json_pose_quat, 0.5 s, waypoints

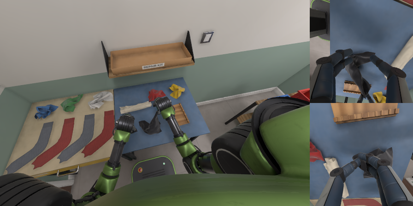R 484 -142 889, 0 0 -100, -100 -3 0, 0, tips 0 -4 145, 12 1 146, -12 2 147. L 402 72 908, 0 -10 -100, 98 18 -2, 41, tips 0 29 146, 12 -29 147, -12 -28 147. Base. Camera 99 -16 1669, 51 -12 -85, -23 -97 0
{"right": {"position": [0.484, -0.142, 0.889], "rotation": [0.001, -0.716, 0.698, -0.002], "gripper": 0.000, "thumb": [0.000, -0.004, 0.145], "index": [0.012, 0.001, 0.146], "middle": [-0.012, 0.002, 0.147]}, "left": {"position": [0.402, 0.072, 0.908], "rotation": [0.031, 0.638, 0.769, -0.037], "gripper": 0.041, "thumb": [0.000, 0.029, 0.146], "index": [0.012, -0.029, 0.147], "middle": [-0.012, -0.028, 0.147]}, "base": [0.000, 0.000, 0.000]}

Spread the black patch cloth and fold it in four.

{"right": {"position": [0.512, -0.129, 0.845], "rotation": [-0.001, -0.710, 0.705, 0.000], "thumb": [0.000, 0.023, 0.127], "index": [0.012, -0.020, 0.134], "middle": [-0.012, -0.022, 0.133]}, "left": {"position": [0.420, 0.065, 0.890], "rotation": [0.037, 0.609, 0.790, -0.050], "gripper": 0.036, "thumb": [0.000, 0.027, 0.146], "index": [0.012, -0.027, 0.146], "middle": [-0.012, -0.027, 0.146]}}
